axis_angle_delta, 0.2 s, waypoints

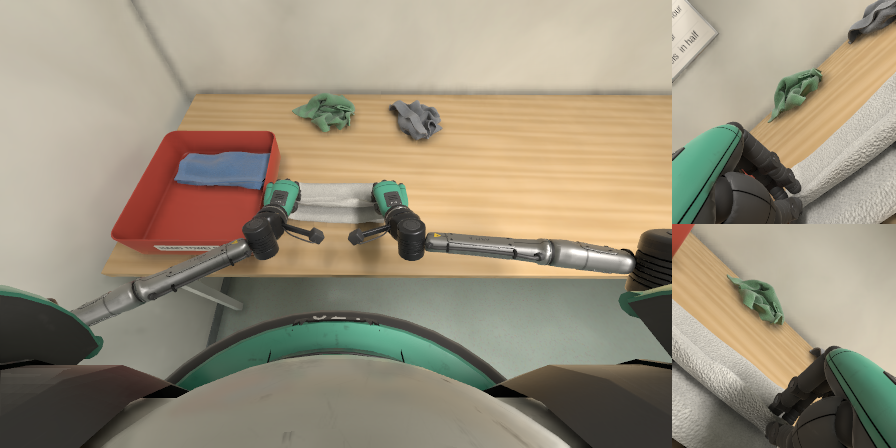R 453 -113 844, 45 0 -89, 88 14 45, 2, tips 16 36 125, 22 52 126, 3 53 127, -12 47 121, -28 49 109. L 457 112 846, 46 0 -89, -88 14 -46, 0, tips 16 -36 125, 22 -52 126, 4 -51 127, -13 -47 121, -28 -49 109. Base. Head 0 57. Camera 93 0 1355, 49 0 -87, 0 -100 0

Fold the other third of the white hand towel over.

right position: 0.0 0.0 -0.5; rotation: -0.02 -1.00 -0.05 0.9; gripper: 0.0; thumb: 0.1 1.3 -0.4; index: -0.1 -1.0 -0.3; middle: 0.1 -0.6 -0.3; little: 0.0 0.0 0.0
left position: -0.1 0.0 -0.5; rotation: 0.00 -1.00 0.00 1.0; gripper: 0.0; thumb: 0.1 -1.5 -0.5; index: -0.1 0.9 -0.3; middle: 0.1 0.7 -0.3; ring: 0.0 0.0 0.0; little: 0.0 -0.1 0.0
base: 0.0 0.0 0.0
